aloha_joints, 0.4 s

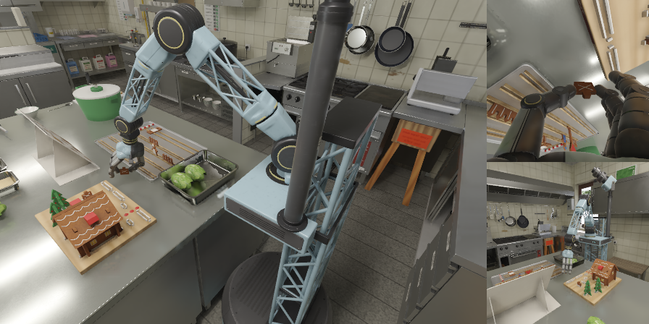R joints -26 42 -9 104 6 19 -39, 753 227 81, 27 2 -96, 57 81 18, 34, tips 0 3 169, 30 82 178, 0 60 178, -30 83 178. Torso joints 568. Base. Camera -221 695 794, 47 -68 -57, -81 -59 3
[-0.456, 0.725, -0.152, 1.823, 0.097, 0.339, -0.672, 0.22, 0.000, 0.003, 0.169, 0.030, 0.082, 0.178, 0.000, 0.060, 0.178, -0.030, 0.083, 0.178, 0.568, 0.000, 0.000, 0.000]

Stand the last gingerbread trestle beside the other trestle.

[-0.450, 0.756, -0.029, 1.747, 0.016, 0.380, -0.820, 0.12, 0.000, 0.006, 0.168, 0.030, 0.081, 0.178, 0.000, 0.053, 0.179, -0.030, 0.082, 0.178, 0.568, 0.000, 0.000, 0.000]
